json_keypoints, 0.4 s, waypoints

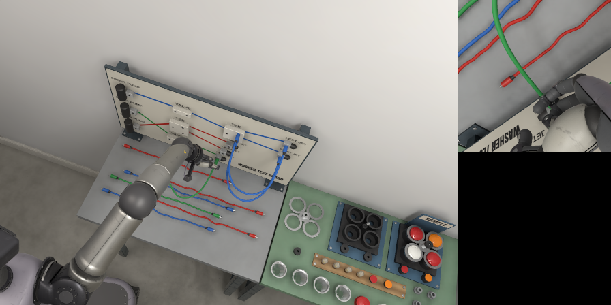R 546 -469 161, 0 -91 -43, 37 39 -84, 14, tips 14 21 91, 14 58 92, 5 36 63, -8 34 55. Base. Camera -23 -455 1443, 45 -3 -89, 15 -98 11
{"arm": {"points": [545.8, -360.6, 211.9, 539.3, -475.8, 175.0, 551.9, -462.6, 146.8], "thumb": [14.2, 21.2, 90.6], "index": [14.0, 58.2, 91.9], "middle": [5.4, 36.5, 62.6], "ring": [-8.3, 34.1, 55.1]}, "base": [0.0, 0.0, 0.000]}

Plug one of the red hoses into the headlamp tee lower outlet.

{"arm": {"points": [528.2, -402.8, 200.0, 474.5, -499.4, 150.2, 499.2, -495.2, 127.1], "thumb": [14.5, 20.6, 90.6], "index": [14.0, 58.3, 91.9], "middle": [5.5, 36.5, 62.7], "ring": [-8.3, 34.1, 55.2]}}
